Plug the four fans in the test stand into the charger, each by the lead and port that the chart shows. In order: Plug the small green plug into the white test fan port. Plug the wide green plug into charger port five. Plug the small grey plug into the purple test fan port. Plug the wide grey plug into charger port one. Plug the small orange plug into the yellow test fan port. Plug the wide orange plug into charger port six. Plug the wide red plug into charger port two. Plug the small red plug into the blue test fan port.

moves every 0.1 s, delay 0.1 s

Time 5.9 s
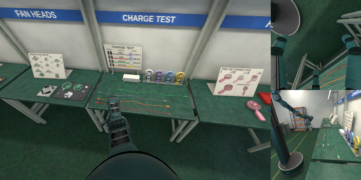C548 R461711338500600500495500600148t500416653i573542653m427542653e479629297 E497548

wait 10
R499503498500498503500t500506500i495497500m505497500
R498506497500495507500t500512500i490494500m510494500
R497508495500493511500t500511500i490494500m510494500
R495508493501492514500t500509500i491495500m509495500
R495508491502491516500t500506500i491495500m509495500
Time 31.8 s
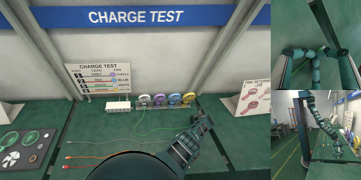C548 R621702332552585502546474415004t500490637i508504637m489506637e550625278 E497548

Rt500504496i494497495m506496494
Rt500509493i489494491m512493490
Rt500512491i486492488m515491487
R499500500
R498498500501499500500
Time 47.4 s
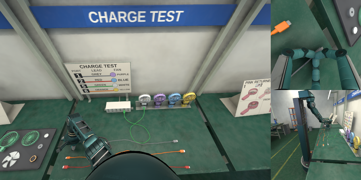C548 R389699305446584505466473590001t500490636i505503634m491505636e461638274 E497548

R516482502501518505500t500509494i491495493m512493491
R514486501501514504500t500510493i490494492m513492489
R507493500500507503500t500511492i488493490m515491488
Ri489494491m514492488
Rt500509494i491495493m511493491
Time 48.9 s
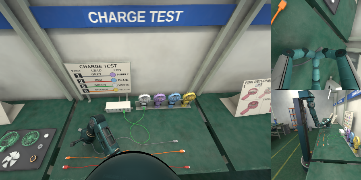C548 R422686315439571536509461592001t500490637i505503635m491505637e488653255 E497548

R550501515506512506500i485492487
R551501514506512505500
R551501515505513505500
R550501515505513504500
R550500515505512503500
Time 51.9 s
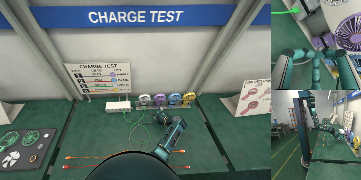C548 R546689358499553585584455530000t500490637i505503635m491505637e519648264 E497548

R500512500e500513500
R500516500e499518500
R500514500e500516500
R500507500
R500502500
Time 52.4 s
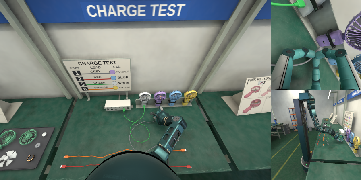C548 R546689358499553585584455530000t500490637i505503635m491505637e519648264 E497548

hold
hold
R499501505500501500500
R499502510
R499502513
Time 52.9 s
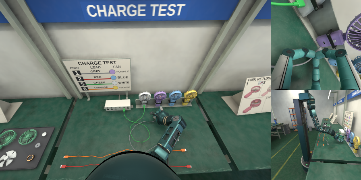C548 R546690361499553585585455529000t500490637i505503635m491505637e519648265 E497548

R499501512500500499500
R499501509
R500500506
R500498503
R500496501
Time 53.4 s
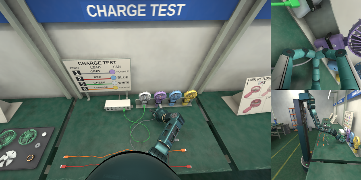C548 R545690364500553585584454529000t500490637i505503635m491505637e520647269 E497548

R500495501t500512491i488493489m515491487
R500494501t500513490i486492488m516491485
R500494502t500514489i485491486m518490484
R500494502
hold
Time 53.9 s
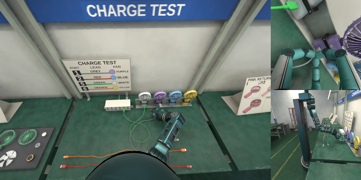C548 R545688364500554584584455529000t500490637i505503636m491505637e520647268 E497548

hold
hold
R500499503t500516487i483490483m520488481
R500499504t500519485i480488479m523487477
R500499505t500519484i480488478m524486476
R500498506
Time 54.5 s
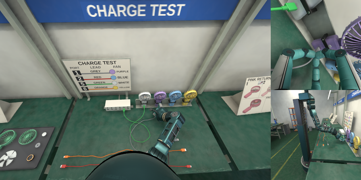C548 R545687365500554584584455529000t500490637i505503636m491505637e520647269 E497548

R500498508
R499498509
R499498510
R499498511
R499498513
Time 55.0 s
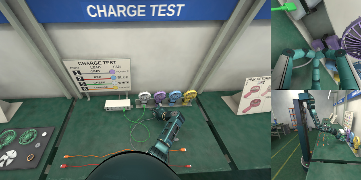C548 R545688366500554584584455529000t500490637i505503635m491505637e520646271 E497548

R499498514
hold
hold
R499498507
R499498504
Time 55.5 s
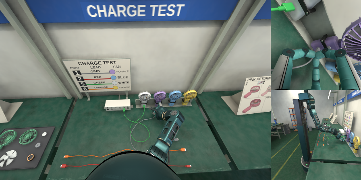C548 R545687366500554584584455529000t500490637i505503635m491505637e520646271 E497548

R500499502
R500499500
R500499498501500500500
R499500498
R499500498
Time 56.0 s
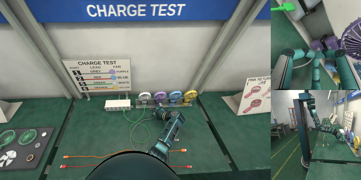C548 R545687365500553585584454529000t500490637i505503636m491505638e520646269 E497548

Rt500518485i480489480m523487477
Rt500519484i480488478m523487476
Rt500520483i479488477m524486474
Rt500519483m524486475
Rt500514488i485491484m518489482
R500500499t500503495i498499495m506497493
R500499498t500495499i508505500m496502498
R500498497t500493500i510506501m495503499
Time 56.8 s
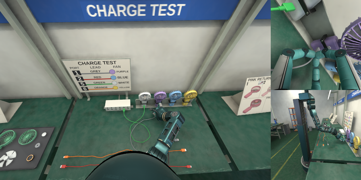C548 R545687365500553585584454529005t500488636i508504634m490506636e520646269 E497548

R500497495t500493500i508505502m494503500
R500496495t500497500m497502500
R500495494m499501500
R501493492t500501500
R501492487
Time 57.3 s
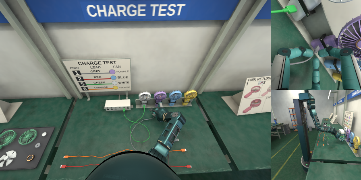C548 R545685362500553585584454529016t500484636i514508636m486508636e519647266 E497548

R500491483t500499500i502501500m499501500
R501490480500502500500t500498500
R501490479499504501500
R501494479498509503500
R501499481497514504500
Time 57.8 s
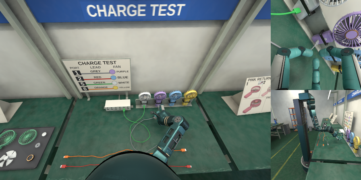C548 R546680350507555583588457521019t500482636i515509636m485509636e515651259 E497548

R501501482497517504500
R501501483497517504500
R502502482496517504500
R502502482496518504500
R502502483497518504500
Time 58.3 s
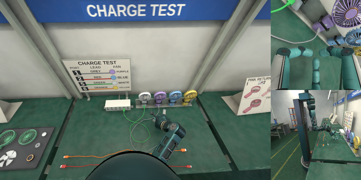C548 R548681342526561575593464497019t500482636i515509636m485509636e507654249 E497548

R502502483496517504500
R501501483496517504500
R501501483497518504500
R502502482497518505500
R502502482496517505500
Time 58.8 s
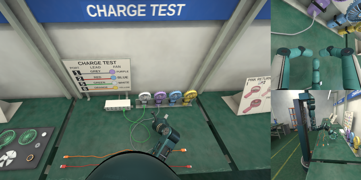C548 R549682332543569559590471468019t500482636i515509636m485509636e500655242 E497548

R502502483496517504500
R502502483496518504500
R503501483496518504500
R503501483496517504500
R502502483496517504500
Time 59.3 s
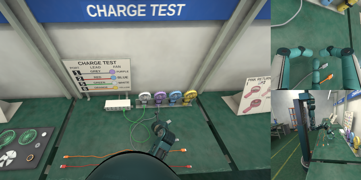C548 R551683321553577535576474440019t500482636i515509636m485509636e497655239 E497548

R502502483496518504500
R503501483496518504500
R503501483496517504500
R503502483496517504500
R502502484497517504500
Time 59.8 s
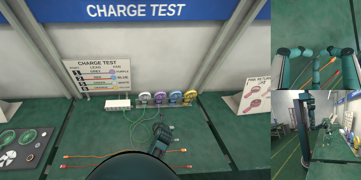C548 R552684311555583511555475420019t500482636i515509636m485509636e497655238 E497548

R502501486497514503500
R502502488497511503500
R502507493498508502500
R501511496499505501500
R500508498
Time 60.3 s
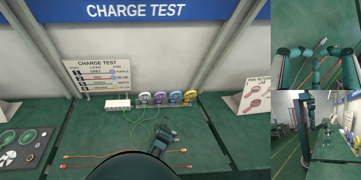C548 R553688306552585500542474413019t500482636i515509636m485509636e497655238 E497548

hold
hold
hold
R510503500500498500500
R520506499500496500500
R523507499500495500500
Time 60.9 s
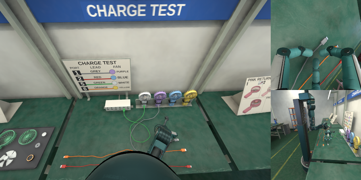C548 R556689306552585501544474414019t500482636i515509636m485509636e498655239 E497548

R520507499500495500500
R517508499500496500500
R513509499500496500500
R507508500
R502508500
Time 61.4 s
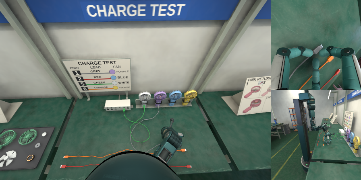C548 R565693305552585505551474418019t500482636i515509636m485509636e500655241 E497548

R500507500
R499505500t500503500i498499500m502499500
R498503500t500505500i496498500m504498500
R497503500t500505500
R498503500t500505500i496498500m503498501
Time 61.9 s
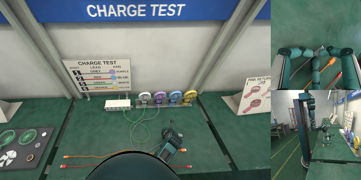C548 R565696305552585505551474418013t500486636i513508636m487507636e499655241 E497548

Rt500504500i496497500m503498501
Rt500504500i496498500m503498501
Rt500505500i496497500m504498500
Rt500505500i496497500m502499500
Rt500504496i495497496m506497495
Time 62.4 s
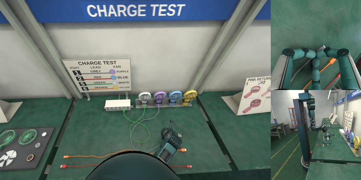C548 R564696305552585505551474418004t500491638i508505637m490506637e499655241 E497548

Rt500507492i490494491m512493489
Rt500513489i485491486m518490485
R500501501t500513491i486492489m517490487
R500498501501499500500
R496492502501493500500
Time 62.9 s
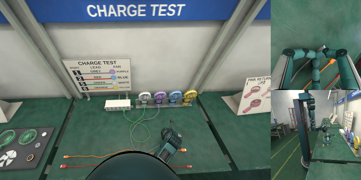C548 R564695305552586505552474419001t500491637i506503635m491505637e499655241 E497548

R492485502500486500500t500511492i488493490m515492488
R488482502500483500500t500510493i490494492m512493490
R486483502500483500500t500510492i489494491m513492489
R490490501500489500500t500510493i490494492m512493490
Rt500511491i489493490m514492488
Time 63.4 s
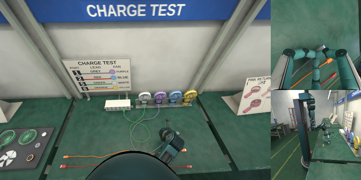C548 R559688307549585519571474435000t500491637i506503636m491505638e499655240 E497548

Rt500510493i490494492m513493490
R501500501500500500500
R500498500t500510492i489494491m513493489
R498489500t500511492m513492489
R494480502500498500500
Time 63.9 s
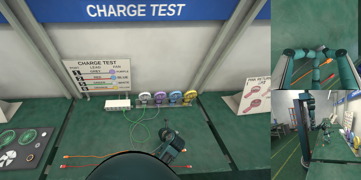C548 R558687307548585519571474435000t500491638i506503636m491505638e499655240 E497548

R481481507501493499500
R466489512502489499500
R456496514503486499500
R452499515503485499500
R452500515503484499500t500512491i488493490m514492487
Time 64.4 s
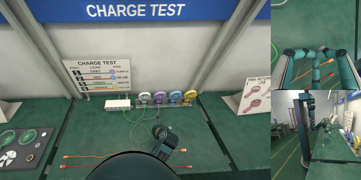C548 R543680312546584530581474448000t500491638i506503636m491505638e495655236 E497548

R452500516503484499500t500513490i486492488m516491486
R453500516503484499500t500514489i485491487m517490484
R453500516503484499500i484491485m518490483
R452500516504484499500t500515488
R452500516504485499500
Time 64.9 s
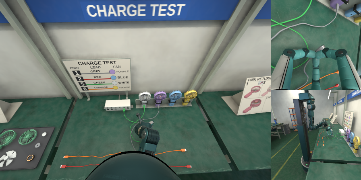C548 R517680321537580547592474472000t500491638i506503636m491505638e496654230 E497548

R453500516503485499500
R453500517503484500500
R453500517503484500500
R453500517503484499500
R453500517503484499500
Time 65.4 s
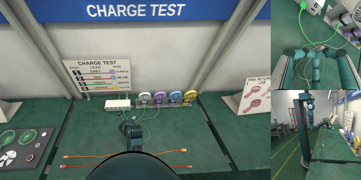C548 R488680331523576561596472500000t500491638i506503636m491505638e498655235 E497548

R453500516503484499500
R453500517503484499500
R453500517503484499500
R453500516503484499500
R453500516503484500500
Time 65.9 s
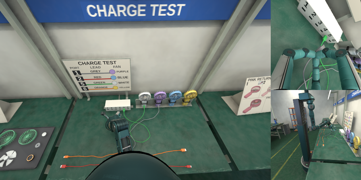C548 R465680340508572569592468523000t500491638i506503636m491505638e495655246 E497548

R455502516503484500500
R460505516502486499500
R474515514501491499500
R488523511501496500500
R497524507
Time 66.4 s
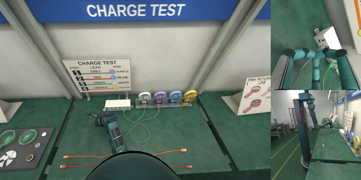C548 R445686349493570572584465542000t500491638i506503636m491505638e490653256 E497548

R500518504
R501510502t500513490i486492488m516491486
Rt500511492i489493491m514492489
hold
Rm514492488
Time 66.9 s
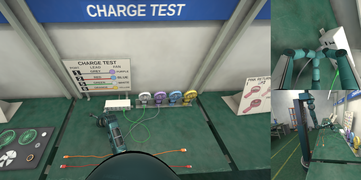C548 R445691350493569572584465542000t500491638i506503636m491505638e490653256 E497548

R500500501
R500502505500502498500
R500503510500503496500
R499502510500502497500
R499501507
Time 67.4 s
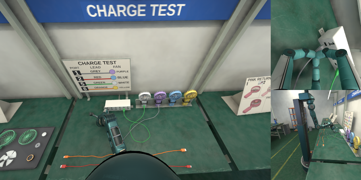C548 R445692353497569572584462540000t500491638i506503636m491505638e489652259 E497548

R500499503
R501497502
R500495502
R499494503t500512490i487492488m515491486
R499495503t500514489i486492487m517490485
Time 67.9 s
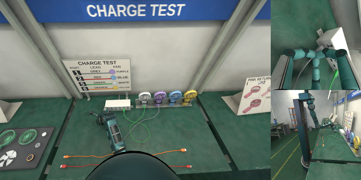C548 R445691354497570572584463540000t500491638i506503636m491505638e488652260 E497548

Rt500515488i484491485m518489483
hold
hold
R500499503t500519484i480488479m523487477
R500499504t500520483i479488477m524486475
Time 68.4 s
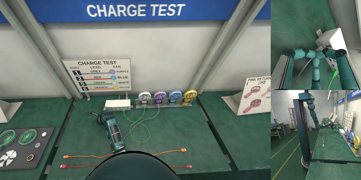C548 R445690354497570571584463540000t500491638i505503636m491505638e488652260 E497548

R499498505
R499498506
R499498508
R500498509
R500498509
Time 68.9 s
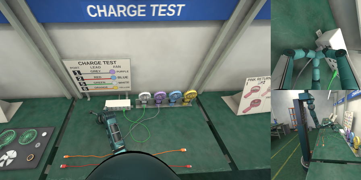C548 R445690355497570571584463540000t500491638i505503636m491505638e488651262 E497548

R499498510
R499498511
R499497512
R500499511
R500498511
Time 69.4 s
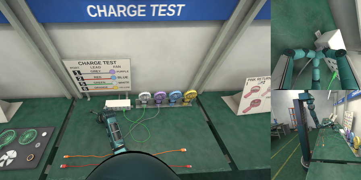C548 R444690357497570571584463540000t500491638i505503636m491505638e487651263 E497548

hold
hold
R500499508
R500499505
R500499503
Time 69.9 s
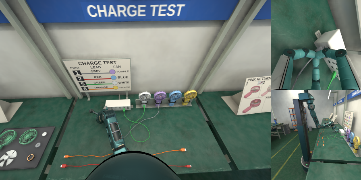C548 R444690356497570571584463540000t500491638i505503636m491505638e488651262 E497548

R500500501
R500500499
R501500499
R500500499t500519484i480488479m523487477
Rt500515487i484491484m519489482
Rt500515488i484491485
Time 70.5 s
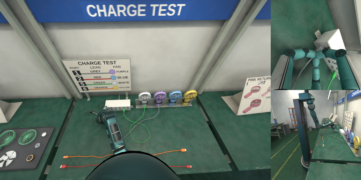C548 R444690355497569572584462540000t500491638i505503636m491505638e488651261 E497548

hold
Rm518489483
Rt500510491i489494489m513492487
Rt500501496i500500496m503498494
Rt500494499i507504500m496502498
R500499498t500493499i508505501m495503499
R501497496t500492500m494503500
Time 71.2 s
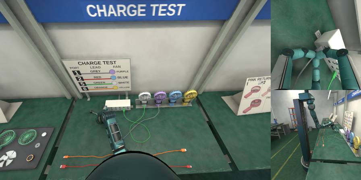C548 R444690355497570572584462540008t500487636i510506635m489506636e488651261 E497548

R501496496t500497500m497502501
R500494494
R500492492
R501491488
R501491484
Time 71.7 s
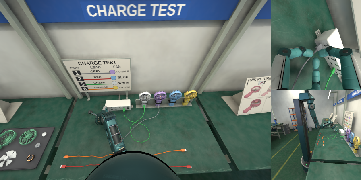C548 R445686350497569572584462540016t500484636i513508637m486508637e489652258 E497548

R501491483
R501493484
R500496490
hold
hold
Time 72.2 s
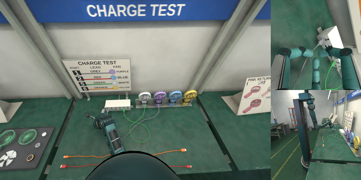C548 R445684345497569572584462540016t500484636i513508637m486508637e490653253 E497548

hold
R498498491500497500500t500499500i502501500m499501500
R495496480500492499500
R492497469499487499500
R489500462499484499500t500499500
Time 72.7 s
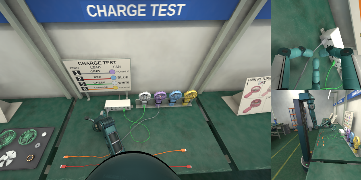C548 R443683337490570571579462549018t500483636i515509637m485509637e492654249 E497548

R488502458500483499500
R488502457499482499500
R488501457499482499500
R488501457499482499500
R488502457499482499500
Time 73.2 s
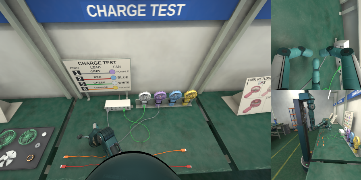C548 R435684311467571562555461574019t500482636i515509637m485509637e499655237 E497548

R487502457499481500500
R487501458499481500500
R487501458499482499500
R488502457499482499500
R488502457499482499500
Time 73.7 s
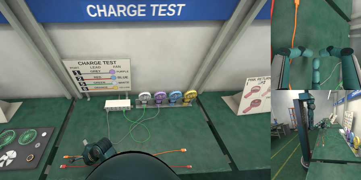C548 R427684287449572547527461588019t500482636i515509637m485509637e505654231 E497548

R488502458499482499500
R487501458499481499500
R487501458499481499500
R487501458499482499500
R487502457499482499500
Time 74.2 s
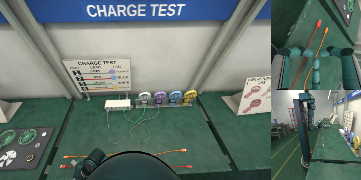C548 R420685264438574527495462592019t500482636i515509637m485509637e509654232 E497548

R487501457498482499500
R487501458498481499500
R487501458499481499500
R486502458499482499500
R486501458499482499500
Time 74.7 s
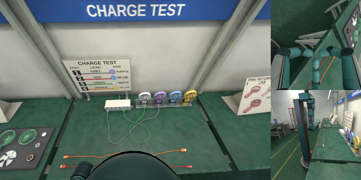C548 R413686242435575507467463587019t500482636i515509637m485509637e506654237 E497548

R487501458499481499500
R487501458499481499500
R486501457498481499500
R486501457498482499500
R486501458499482499500
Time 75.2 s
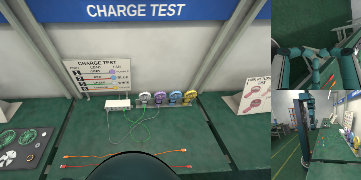C548 R406687218438576483439465571019t500482636i515509637m485509637e495655239 E497548

R486501458499481499500
R487501458499481499500
R487501459499483499500
R488501463499484499500
R489501468499486499500
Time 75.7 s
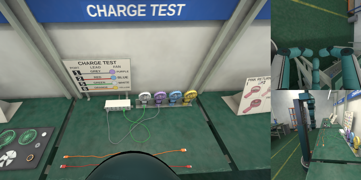C548 R399688194449577462417467545019t500482636i515509637m485509637e478653236 E497548

R492500475499489499500
R495500482499492499500
R497500490
R499500497500499500500
hold
